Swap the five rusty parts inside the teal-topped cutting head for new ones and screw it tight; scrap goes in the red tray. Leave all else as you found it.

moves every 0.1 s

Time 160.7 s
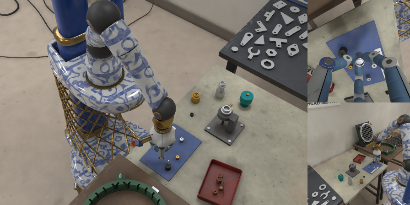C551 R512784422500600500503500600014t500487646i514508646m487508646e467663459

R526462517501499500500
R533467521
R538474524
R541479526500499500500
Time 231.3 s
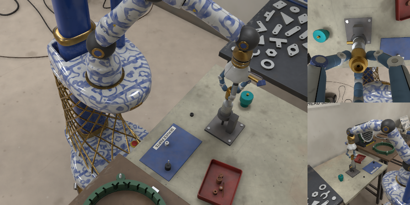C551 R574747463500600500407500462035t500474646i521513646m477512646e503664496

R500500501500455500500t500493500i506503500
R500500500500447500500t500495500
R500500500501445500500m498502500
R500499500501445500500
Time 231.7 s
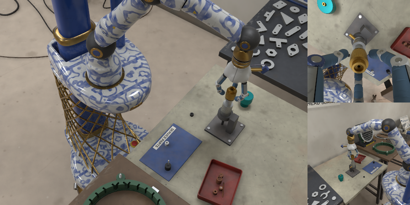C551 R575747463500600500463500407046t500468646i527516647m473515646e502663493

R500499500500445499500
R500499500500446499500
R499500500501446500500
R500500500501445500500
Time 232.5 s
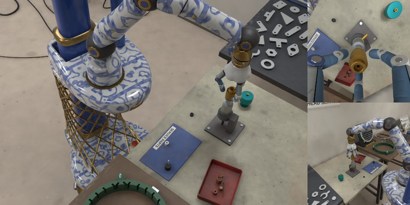C551 R575747463500600500592500461047t500468646i527516647m472516646e499663485

R499500500500445500500
R500500500500446500500
R500500500501446500500
R500500500501445500500
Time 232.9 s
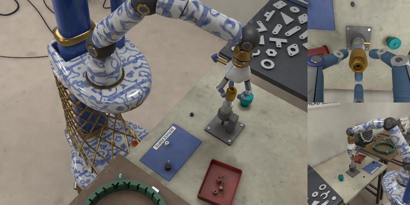C551 R574747463500600500586500551047t500468646i527516647m472516646e498664481

R500500500500445499500
R500499501500446499500
R500499501500446499500
R500500500500446500500
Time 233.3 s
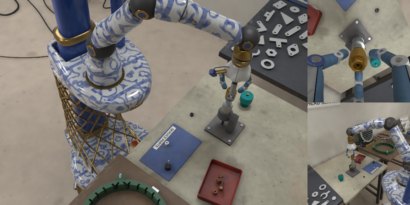C551 R575746463500600500520500598047t500468646i527516647m472516646e496665477

R499500500500445500500
R500500500500445499500
R500499500501449499500
R500500500501469500500
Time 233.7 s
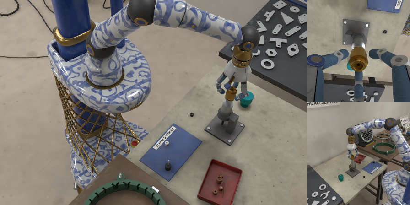C551 R575747463500600500447500585047t500468646i527516647m472516646e495666472

R500500500500489500500
hold
hold
Rt500502500i498498500m502499500
Rt500504500i496497500m504498500
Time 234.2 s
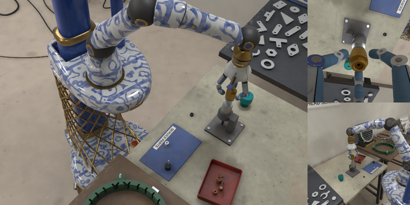C551 R575747463500600500443500582045t500469646i526515647m473515646e495667471

Rt500504500
Rt500504500i496498500m504498500
Rt500504500i496498500m504498500
Rt500504500i496498500
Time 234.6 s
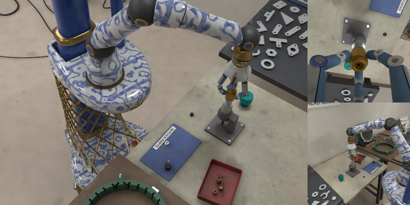C551 R575747463500600500444500583035t500474647i522513647m478513646e495667471

Rt500499500i496497500m504498500
Rt500499500i500500499m504498500
hold
Rt500504499i495497498m503498499
Rt500510497i487492495m510494495
Ri486492495m510494495
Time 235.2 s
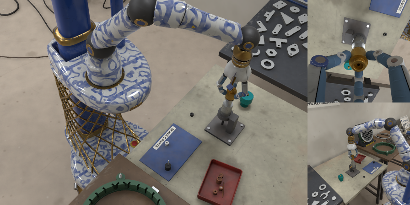C551 R574747463500600500444500583031t500475646i520512646m481511646e495667471

R500500500500504500500t500511496i485491494m513493494
R500500500500524500500t500512495i483490492m515492492
R500500500500544500500t500513494i482490491m516491491
R500500500500553501500t500514494i481490490m517490491
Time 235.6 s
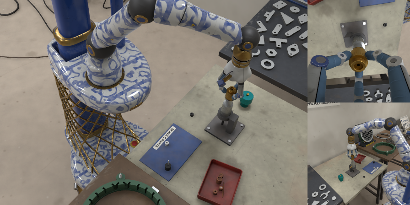C551 R575747463500600500485500599030t500475646i520511646m482511646e496666473

R499500500500555501500t500516493i479489488m519488489
R499500500500555501500t500517492i477488487m521487488
R499500500500555501500t500518492i476487486m522487487
R499500500500555501500
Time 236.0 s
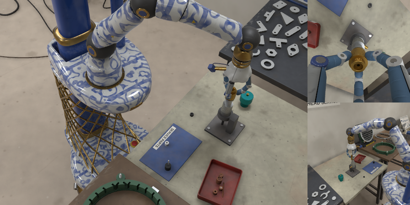C551 R575747463500600500563500577029t500476646i519511646m481511646e497664478

R499500500499555501500
R499500501500556501500
R499500501500556500500
R499500501500555501500
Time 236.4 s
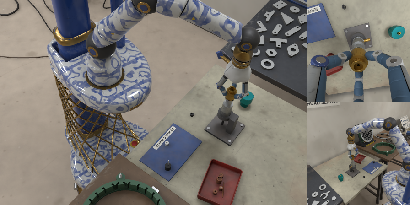C551 R575747462500600500600500504029t500476646i519511646m481511646e498664482

R499500501500555501500
R499500501500555501500
R499500502500555501500
R499500502500555501500
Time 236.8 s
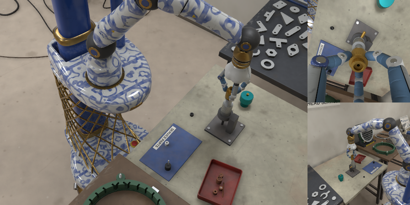C551 R575747462500600500570500429029t500476646i519511646m482511646e500663486

R499500502500555500500
R500501502500555500500
R500501502500555501500
R500500501500555501500
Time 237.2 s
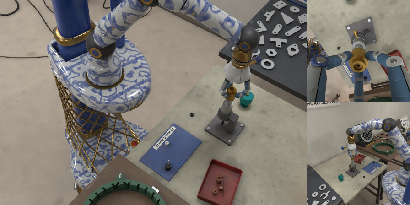C551 R574747462500600500494500400029t500476646i519511646m482511646e501663490

R500501501500555501500i475487486m522486487
R501501501500555501500
R501501501500555501500
R501501501499555500500
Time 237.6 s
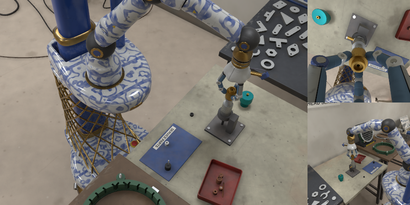C551 R574747463500600500422500438029t500476646i519512646m481511646e503663494

R501501501499551500500
R501501500500532500500
R501501500500512500500
hold
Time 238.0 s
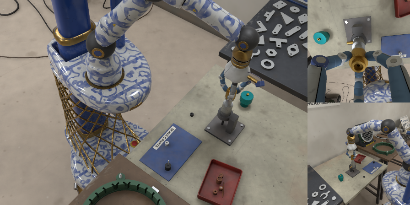C551 R574747463500600500404500473029t500476646i519512646m481511646e503664497

hold
Rt500513494i481490490m517489491
Rt500504499i493496498m506496498
R501501500500498500500t500499500i501500500m499500500
Rt500499500i501501500m499500500
R501501500500497500500t500498500i501501500m499500500
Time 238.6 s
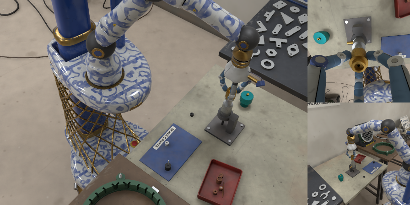C551 R574747463500600500404500471034t500475646i521513646m479512646e503664497

R500501500500492500500t500498500i501501500m499501500
R500500500501474500500t500496500i503501500m498501500
R500500500501455500500t500499499m498502499
R500500499500447499500i502500499
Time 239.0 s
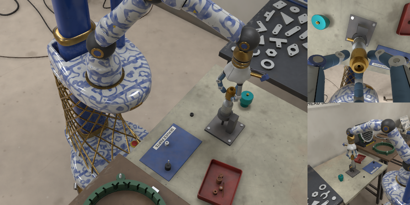C551 R575747463500600500428500430039t500472646i523515646m477513646e503664495

R500500500500445499500t500499500i502500500m497502500
R500499500500445500500
R500499500500445500500t500498501
R500500500501446500500
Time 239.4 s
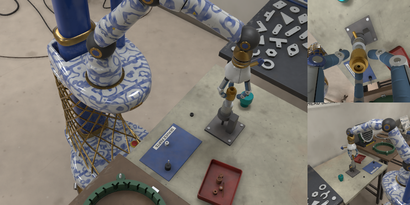C551 R575747463500600499503499400042t500471646i525514646m475515646e501663491

R499500500501446499500i501501500
R500500500501445499500
R500499501500445500500
R500499500500446500500
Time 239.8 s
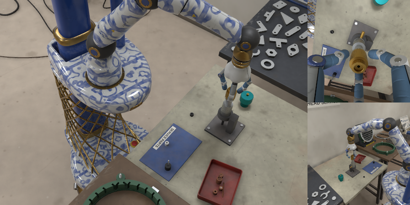C551 R575747463500600500576500435043t500470646i526515646m475515646e500663487

R499500500500446499500
R500500500501445499500m499500500
R500499500500445500500
R500500499500446500500
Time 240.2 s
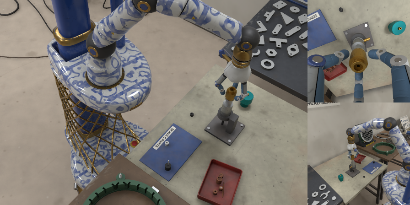C551 R575747463500600500599500512044t500470646i526515646m474515646e498663483

R500500500500446500500
R500500500501445499500
R500500501501445499500
R500499500500445499500
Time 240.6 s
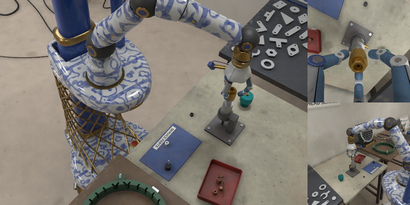C551 R574747463500600500566500575044t500470646i526515646m474515646e497664479

R500499500500446500500
R500500500500446500500
R500500500500445499500
R499499500500445499500
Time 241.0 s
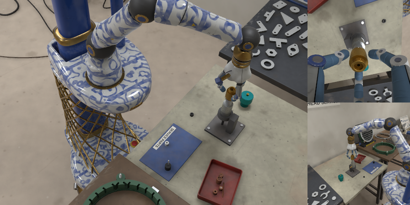C551 R575747463500600500479500598044t500470646i526515646m474515646e496666474

R499500500500449499500
R500500500500469500500
R500500500500489500500
hold
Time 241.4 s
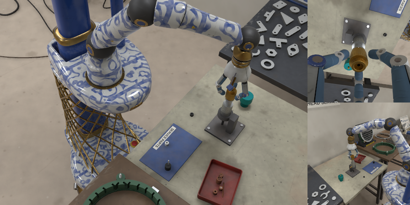C551 R574747463500600500443500582044t500470646i526515646m474515646e495667471

hold
Rt500502500i498498500m502499500
Rt500504500i496497500m503498500
Rt500504500m503498500
Rt500504500i496498500m503498500
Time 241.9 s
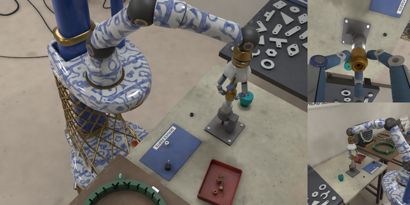C551 R574747463500600500444500583036t500474646i522513646m477513646e495667471

Rt500504500i496498500m503498500
Rt500502500i496498500m503498500
Rt500499500i501500500m504498500
Ri501500500
Rt500504499i495497498m503499499
Rt500512496i486492494m511494495
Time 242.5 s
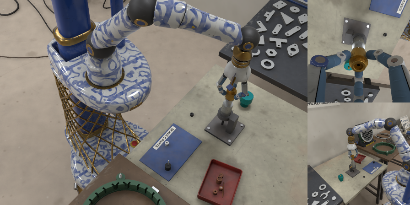C551 R574747463500600500444500583033t500474647i522512647m480511646e495667471

R500500500500504500500t500516494i480489490m516491491
R500500500500523500500t500514494m516491491
R500499500500544500500i482490491
R500499501500554501500t500514494i481489490m516490491
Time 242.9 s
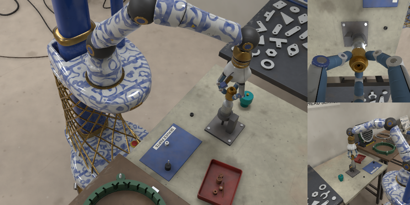C551 R575747463500600500465500594029t500477646i520511646m481511646e496666473

R500500501500555501500t500516493i479488489m519489490
R500500500500555501500t500518492i477487487m521487488
R499500500500555500500t500519491i476487486m522487487
R499500500500555500500
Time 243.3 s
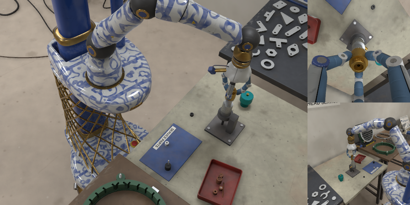C551 R575747463500600500555500583029t500477646i519511646m481511645e497664478

R499500501500555501500
R500500501500556501500
R500500501500555501500
R499500501500555501500
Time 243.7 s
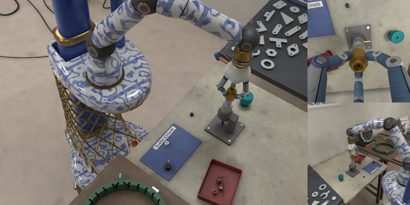C551 R575747463500600500599500515029t500477646i519512646m481511645e498664482

R499500501500555500500
R499500501500555500500
R500500501500555501500
R500500501500555501500
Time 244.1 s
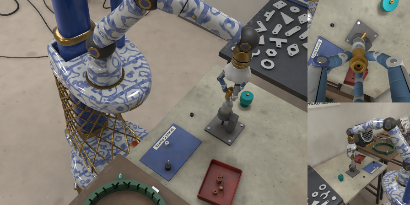C551 R575747462500600500584500445029t500477646i519512646m481511645e500663486

R500500501500555501500
R500500501500556501500
R500500501500556501500
R500500501499555500500
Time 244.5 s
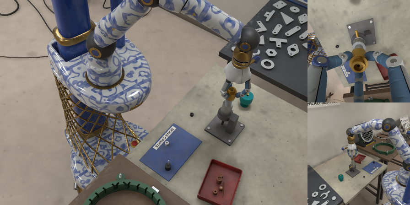C551 R574747463500600500504500400029t500477646i519512646m481511645e501663490

R500500501499555500500
R500500501500555501500
R500500500500555501500
R500500500500555500500
